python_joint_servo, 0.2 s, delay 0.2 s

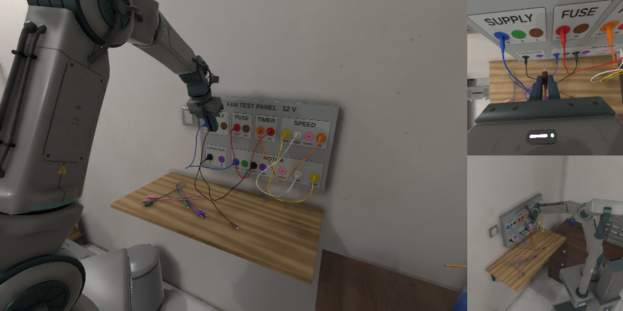R joints -29 17 21 91 -15 43 17, 492 420 316, 39 32 -86, 63 -78 0, 10. Torso joints 555. Base. Camera 212 -313 487, 42 84 -34, 90 -44 2
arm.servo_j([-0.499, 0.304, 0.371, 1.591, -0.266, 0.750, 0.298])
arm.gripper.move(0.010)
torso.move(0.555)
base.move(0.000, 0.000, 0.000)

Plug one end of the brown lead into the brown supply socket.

arm.servo_j([-0.551, 0.443, 0.364, 1.421, -0.326, 0.788, 0.339])
arm.gripper.move(0.000)
